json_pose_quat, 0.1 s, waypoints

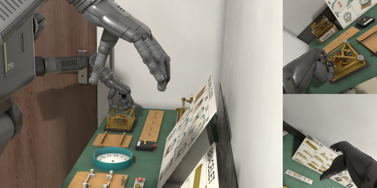R 428 -370 435, 0 0 -100, 100 0 0, 96, tips 15 -12 123, 21 106 124, 4 106 125, -13 107 122, -28 104 102. L 250 582 54, 3 -2 -100, -100 0 -3, 10, tips 18 -29 107, 18 -63 108, 7 -45 63, -10 -42 56, -22 -42 51. Base. Camera 540 -1077 621, -12 95 -28, 99 13 2
{"right": {"position": [0.428, -0.370, 0.435], "rotation": [0.001, -0.708, -0.707, 0.000], "gripper": 0.096, "thumb": [0.015, -0.012, 0.123], "index": [0.021, 0.106, 0.124], "middle": [0.004, 0.106, 0.125], "ring": [-0.013, 0.107, 0.122], "little": [-0.028, 0.104, 0.102]}, "left": {"position": [0.250, 0.582, 0.054], "rotation": [0.006, -0.706, 0.708, -0.018], "gripper": 0.010, "thumb": [0.018, -0.029, 0.107], "index": [0.018, -0.063, 0.108], "middle": [0.007, -0.045, 0.063], "ring": [-0.010, -0.042, 0.056], "little": [-0.022, -0.042, 0.051]}, "base": [0.000, 0.000, 0.000]}

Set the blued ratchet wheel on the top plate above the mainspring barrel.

{"right": {"position": [0.428, -0.371, 0.434], "rotation": [0.000, -0.707, -0.707, 0.000]}, "left": {"position": [0.251, 0.581, 0.055], "rotation": [0.010, -0.707, 0.707, -0.016], "gripper": 0.000, "thumb": [0.019, -0.037, 0.103], "index": [0.020, -0.054, 0.104], "ring": [-0.011, -0.043, 0.056]}, "base": [0.000, 0.000, 0.001]}
